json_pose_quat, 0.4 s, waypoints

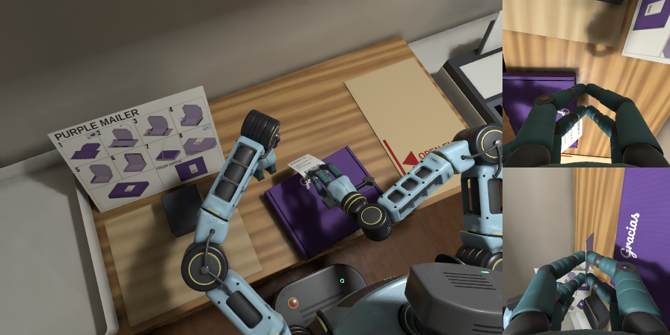R 445 -8 167, 86 12 -50, -50 -7 -87, 0, tips 19 -6 130, 19 6 130, -19 4 130, -19 -7 130. L 520 138 173, 0 0 -100, 99 14 0, 0, tips 19 6 130, 19 -7 130, -19 -7 130, -19 6 130. Base. Camera 205 287 1030, 35 -14 -93, -38 -92 0
{"right": {"position": [0.445, -0.008, 0.167], "rotation": [0.377, -0.654, 0.568, -0.328], "gripper": 0.000, "thumb": [0.019, -0.006, 0.130], "index": [0.019, 0.006, 0.130], "middle": [-0.019, 0.004, 0.130], "ring": [-0.019, -0.007, 0.130]}, "left": {"position": [0.520, 0.138, 0.173], "rotation": [0.000, 0.657, 0.754, 0.000], "gripper": 0.000, "thumb": [0.019, 0.006, 0.130], "index": [0.019, -0.007, 0.130], "middle": [-0.019, -0.007, 0.130], "ring": [-0.019, 0.006, 0.130]}, "base": [0.000, 0.000, 0.000]}

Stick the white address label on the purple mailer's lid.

{"right": {"position": [0.440, -0.009, 0.169], "rotation": [0.379, -0.653, 0.568, -0.328], "thumb": [0.019, 0.002, 0.127], "index": [0.019, -0.006, 0.125], "middle": [-0.019, -0.009, 0.123], "ring": [-0.019, 0.008, 0.123]}, "left": {"position": [0.516, 0.137, 0.176], "rotation": [0.001, 0.657, 0.754, 0.001], "thumb": [0.019, 0.003, 0.130], "index": [0.019, -0.004, 0.129], "middle": [-0.019, -0.004, 0.129], "ring": [-0.019, 0.003, 0.129]}, "base": [-0.070, -0.023, -0.006]}
